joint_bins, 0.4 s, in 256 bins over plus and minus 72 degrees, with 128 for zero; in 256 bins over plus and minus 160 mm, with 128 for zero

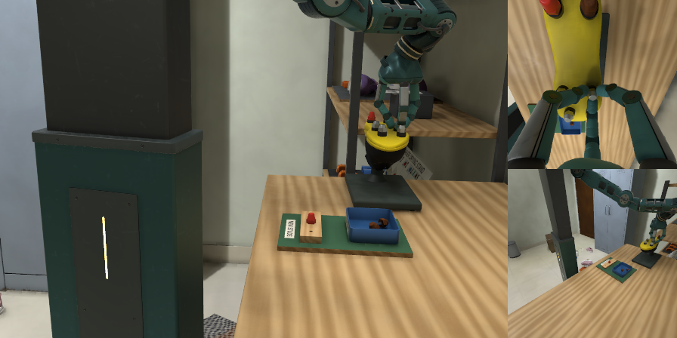R joints 55 54 35 33 -111 56, 427 -397 1005, 3 -4 -100, -28 -96 3, 14, tips 0 -15 153, 14 8 153, -13 7 153. Torso joints 814. Base. Camera -832 -432 1207, 93 28 -25, 29 -96 1

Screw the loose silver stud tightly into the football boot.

131 105 174 139 152 196 23 128 143 118 110 117 114 146 118 113 128 128 128 128
